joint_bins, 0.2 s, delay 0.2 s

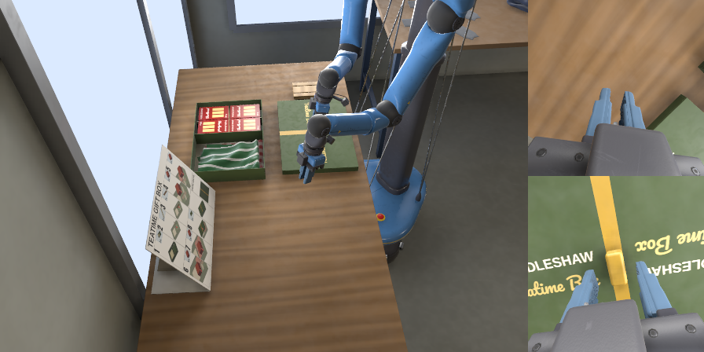R joints -36 -6 117 -10 -106 63, 363 -54 76, 15 -9 -98, -50 -87 1, 50. L joints 0 22 92 0 -102 0, 604 216 142, 21 0 -98, 0 -100 0, 16. Torso joints 740. Base. Camera 1256 1113 1397, -32 -58 -75, -85 52 -4

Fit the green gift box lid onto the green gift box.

129 126 122 130 136 127 136 128 128 128 128 128 128 43 128 128 128 128
